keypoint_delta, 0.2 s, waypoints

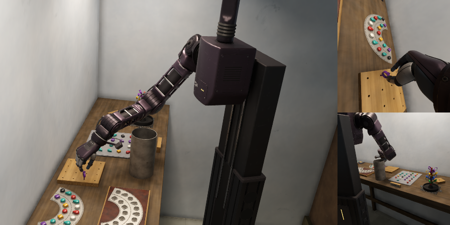R -243 819 1244, -14 98 15, -73 0 -69, 6, tips 13 26 104, 13 53 105, 5 37 62, -8 34 56, -18 33 50. Base. Camera 1740, 4 41 91, 100 -10 0

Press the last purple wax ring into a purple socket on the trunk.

R500528500504500504496500496t500496500i500503500m500500500r500500499l500500500 B501500500
